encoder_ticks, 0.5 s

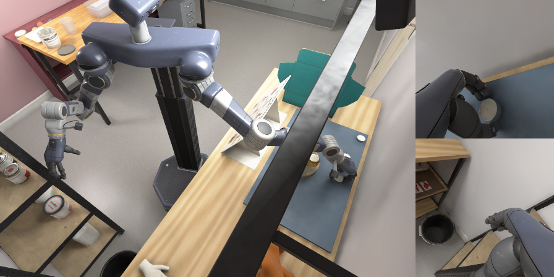R joints 78 43 -66 128 41 -97 19, 405 -281 201, 0 0 -100, 100 0 0, 96, tips 15 -12 123, 21 106 124, 4 106 125, -13 107 122, -28 104 102. L joints 66 73 99 32 -79 -34 -15, 154 856 32, 0 0 -100, 3 -100 0, 45, tips 15 -17 124, 24 -77 126, 6 -77 125, -10 -41 66, -21 -39 60. Torso joints 656. Base. Camera 745 439 1021, -57 -18 -80, -22 97 -6
2938,2537,1292,3500,2516,942,2270,96,15,-12,123,21,106,124,4,106,125,-13,107,122,-28,104,102,2803,2874,3179,2417,1152,1664,1878,45,15,-17,124,24,-77,126,6,-77,125,-10,-41,66,-21,-39,60,656,0,0,2048

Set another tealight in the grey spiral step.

2938,2537,1292,3500,2516,942,2270,96,15,-12,123,21,106,124,4,106,125,-13,107,122,-28,104,102,2803,2875,3179,2417,1152,1664,1878,29,15,-23,124,24,-67,126,6,-67,125,-10,-41,65,-21,-39,60,656,0,0,2048
